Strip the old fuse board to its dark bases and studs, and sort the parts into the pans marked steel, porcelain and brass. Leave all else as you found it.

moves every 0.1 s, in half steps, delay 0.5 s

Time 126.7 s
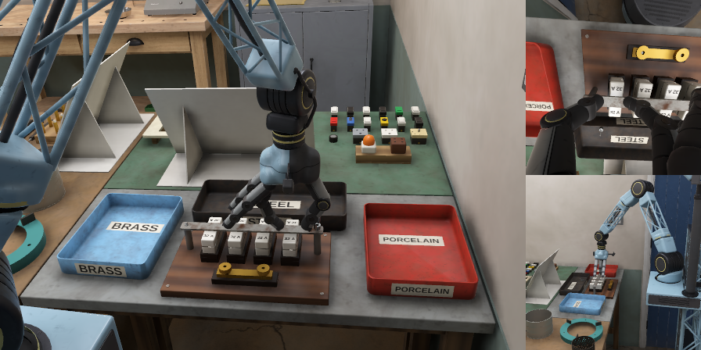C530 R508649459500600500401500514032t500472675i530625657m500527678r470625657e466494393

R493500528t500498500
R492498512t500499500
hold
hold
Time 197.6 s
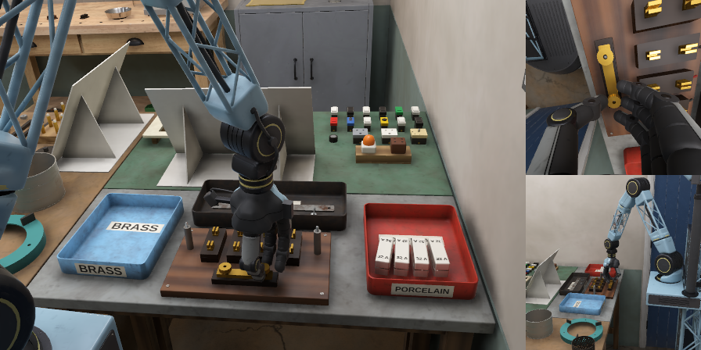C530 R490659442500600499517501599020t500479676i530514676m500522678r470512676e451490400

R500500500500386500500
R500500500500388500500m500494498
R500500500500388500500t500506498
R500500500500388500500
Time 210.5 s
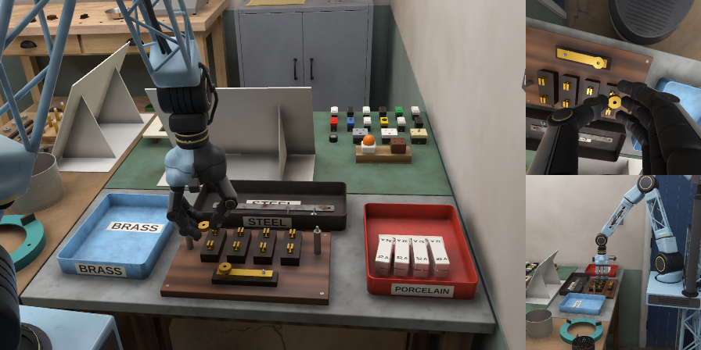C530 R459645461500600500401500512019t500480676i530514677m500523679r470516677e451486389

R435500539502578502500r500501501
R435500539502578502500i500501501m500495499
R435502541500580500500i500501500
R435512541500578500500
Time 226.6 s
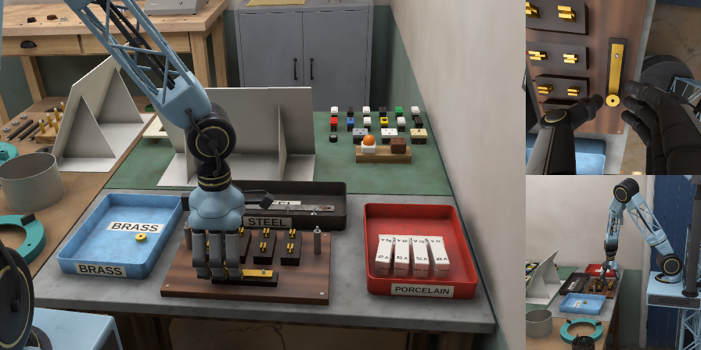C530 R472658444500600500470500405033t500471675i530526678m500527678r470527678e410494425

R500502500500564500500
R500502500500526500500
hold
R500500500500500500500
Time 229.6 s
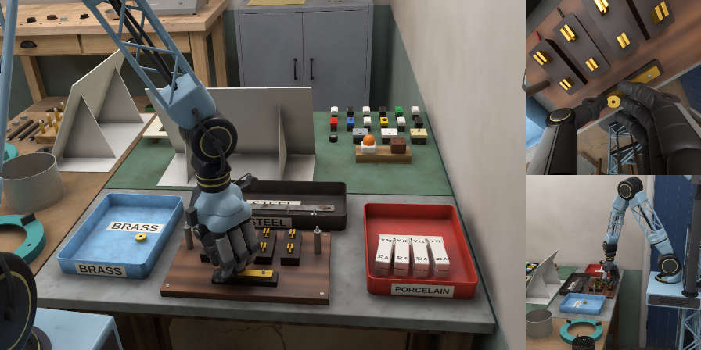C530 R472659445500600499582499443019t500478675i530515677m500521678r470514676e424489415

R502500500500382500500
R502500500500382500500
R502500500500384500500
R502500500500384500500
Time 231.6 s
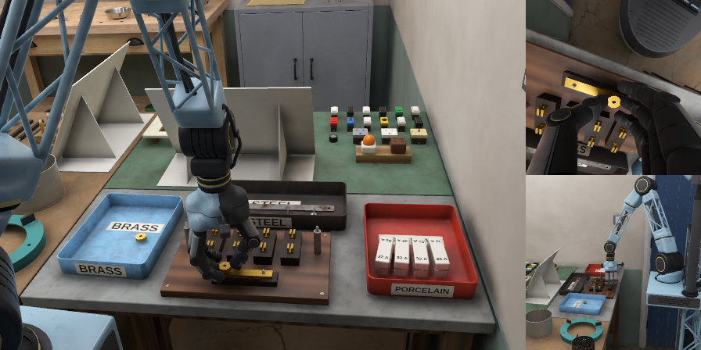C530 R472659445500600500406500465019t500479675i530515677m500521678r470513676e461490387

R502500496500468500500
hold
hold
R500498496t500507498i500499500e506502494
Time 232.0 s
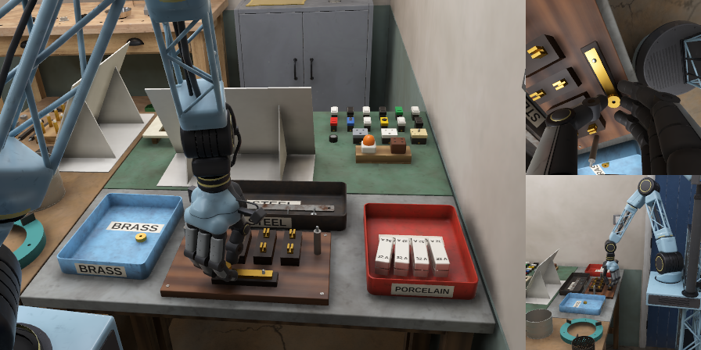C530 R472659445500600500458500409019t500479675i530515677m500521678r470513676e470493381

R500494496498510500500t500503499m500496499e506500492
R500494496498544500500t500499500i500501500m500501500
R500496498500582500500r500501500
R498500500500606500500i500502500m500502500r500502500
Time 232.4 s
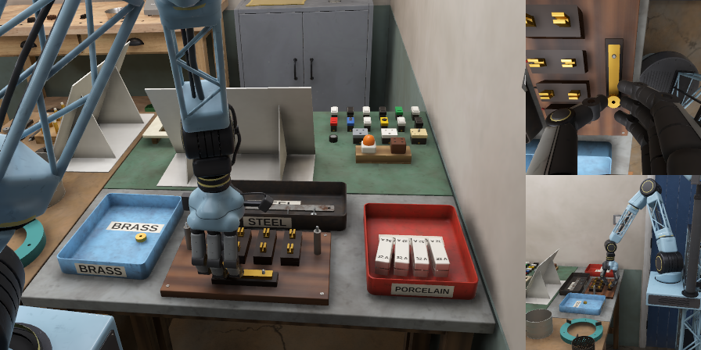C530 R472659445500600500481500402019t500479675i530515677m500521678r470513676e472494379

R500500500500612500500t500499500i500502500m500502500
R500500500500612500500t500498500i500503500m500503500r500503500
R498500500500612500500t500493500i500508501m500505500r500508501
R500500500500612500500i500509501r500510501
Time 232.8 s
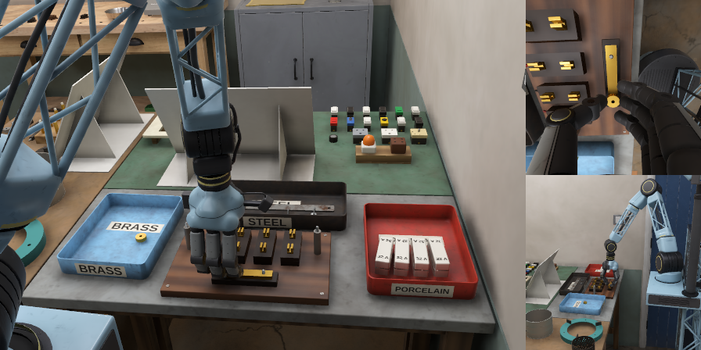C530 R472658444500600500463500407020t500477675i530515677m500521678r470513676e470493380

R500500502500612500500t500496500r500509501
R500498502500610500500r500506501
R500500500500610500500i500502501
R500500500500612500500i500501500
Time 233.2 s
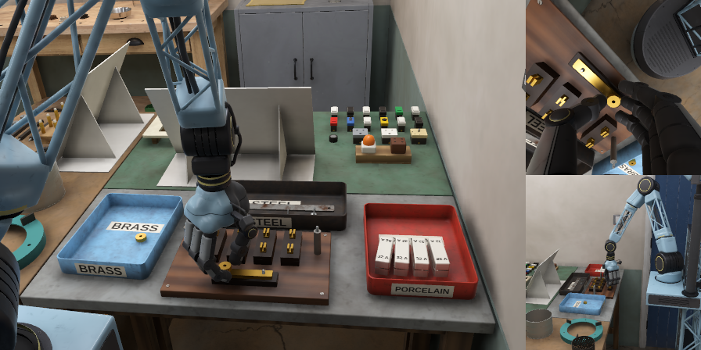C530 R472659444500600500408500460024t500476675i530518677m500524679r470516676e461489386

R500500500500612500500i500501500
R500498500500614500500r500501500
R500500500500616500500
R500500500500616500500
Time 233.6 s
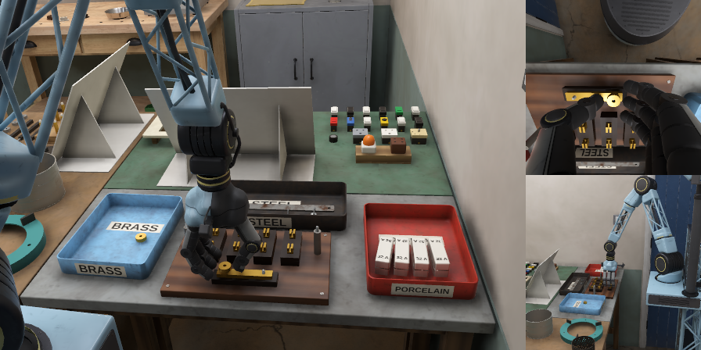C530 R472659445500600500407500538033t500471675i530526678m500527679r470525678e453488392

R500500500500616500500
R500500500500616500500
R500500500500616500500
R500500500500616500500
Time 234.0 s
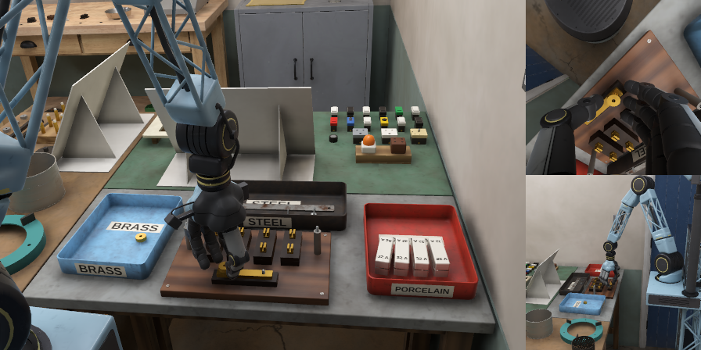C530 R472659445500600500454500589033t500471676i530527678m500527679r470526678e448487396

R500500500500616500500
R500500500500616500500
R500500500500616500500
R500500500500616500500
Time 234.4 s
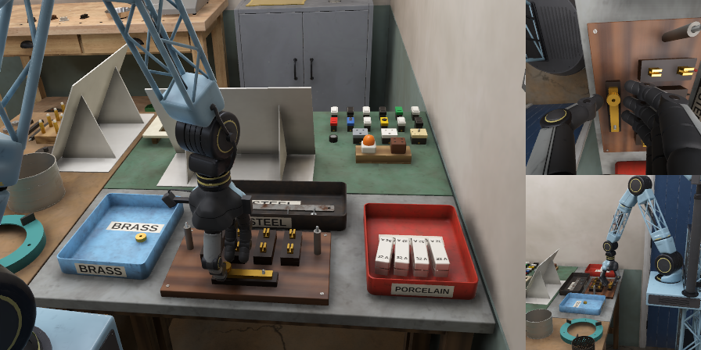C530 R472659445500600500544500590033t500471676i530527678m500527679r470527678e439486403

R498500500500614500500
R498500500500612500500
R498500500500612500500
R500500500500612500500
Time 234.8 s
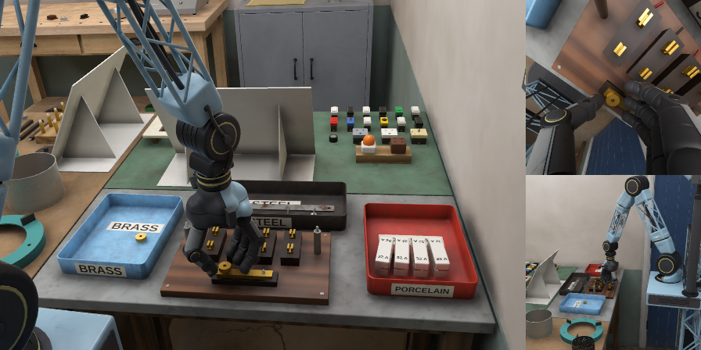C530 R472659445500600500596500529033t500471676i530527678m500527679r470527678e432487408

R500500500498610500500
R500500500498610500500
R500500500500610500500
R500502498500612500500
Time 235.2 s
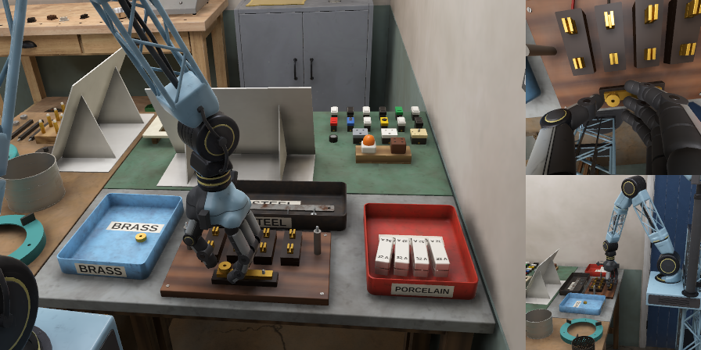C530 R472659444500600500587500450033t500471676i530527678m500527679r470527678e425488413

R500502498500610500500
R498500502498610500500
R498500502498608500500
R500500500500606500500
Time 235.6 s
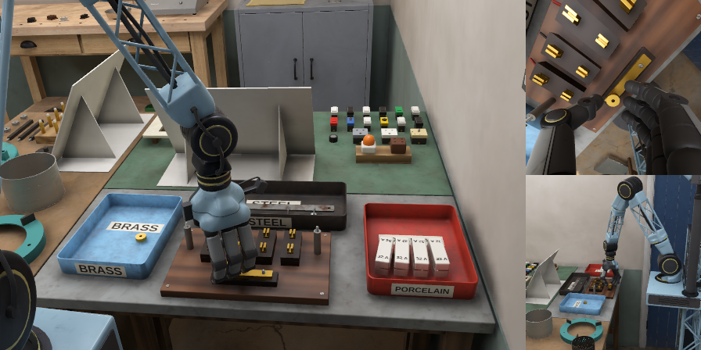C530 R472658445500600500526500403033t500471676i530527678m500527679r470527678e417491420

R500502500500606500500
R500504500500602500500
R500504502498568500500
R500502500500528500500
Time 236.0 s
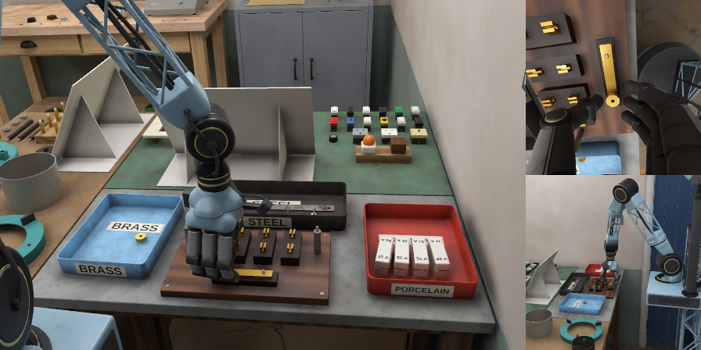C530 R472659444500600500458500409033t500471676i530527678m500527679r470527678e410494425

hold
hold
hold
R500502498t500502500i500497500m500496499r500497500
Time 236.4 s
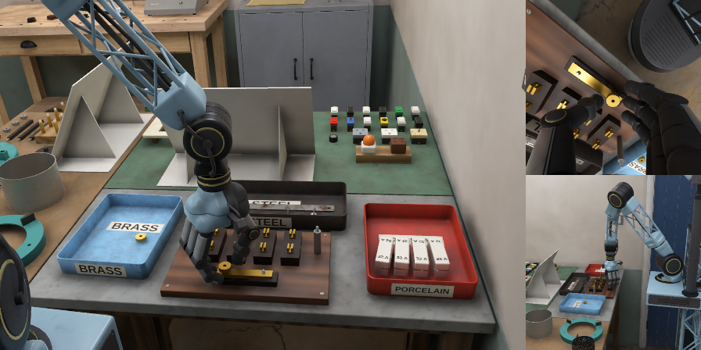C530 R471659445500600500405500469033t500471676i530527678m500527679r470527678e399501434

Rt500504500i500496500m500494499r500496500e492508508
Ri500496500r500496500
Rt500504500i500496500m500495500r500496500
Rt500504500i500496500m500496500r500496500
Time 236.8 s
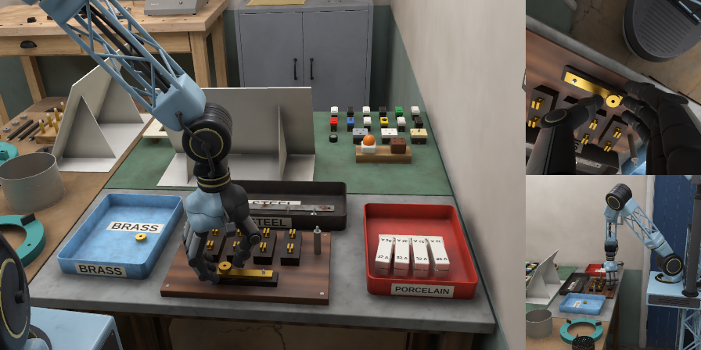C530 R472659445500600500404500474033t500471676i530527678m500527679r470527678e399500434

R500500500500494500500t500504500i500496500r500496500
R500502500500460500500t500499500i500501500m500501500r500501500
R500500500500422500500t500503499i500499500m500498500r500500499
R502500500500400500500t500507498i500498499m500496499r500498499
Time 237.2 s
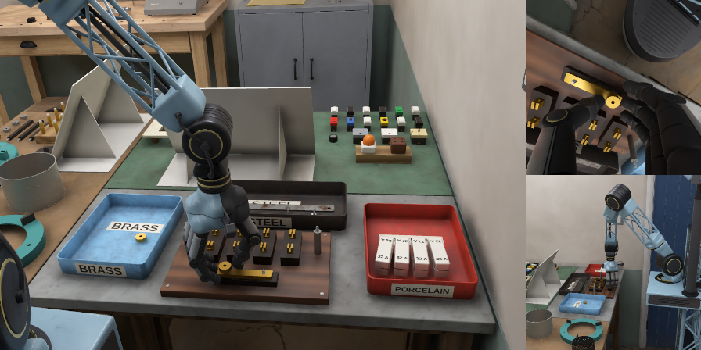C530 R471659444500600500404500473025t500474675i530523678m500522678r470523678e398501435

R500500500500394500500t500510497i500496499m500494498r500496499
R500500500500394500500t500509497
R500498498500394500500t500509497i500496499m500493498r500496499
R500498498500392500500
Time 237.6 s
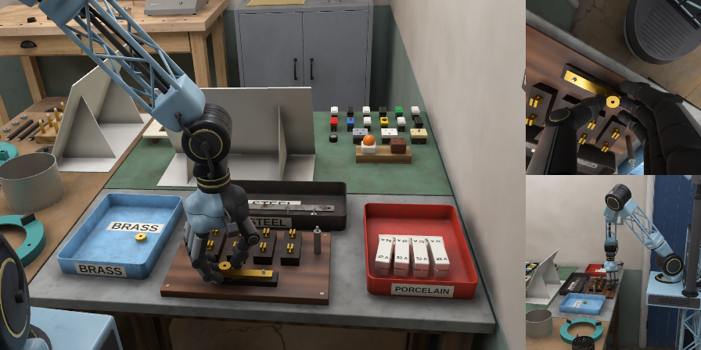C530 R472659444500600500410500457023t500475676i530521678m500521678r470521678e402499433

R500498498500390500500
R500500498502390500500t500509497m500492498
R500498498502390500500
R500498496500388500500r500499500
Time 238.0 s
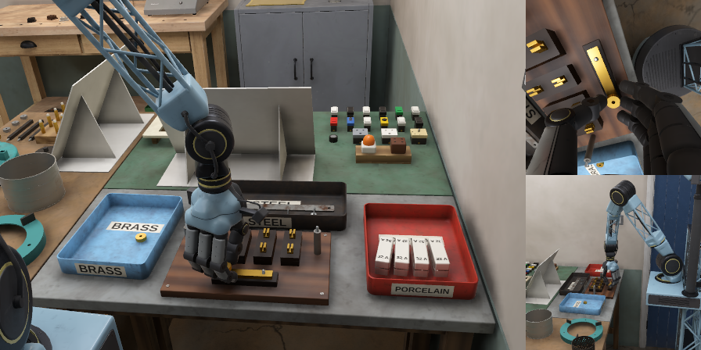C530 R472660444500600500463500407020t500478675i530518677m500521678r470518677e411494426

R500500498500388500500
R502500498500388500500i500499500
R502498498500388500500m500491497
R502498498500386500500
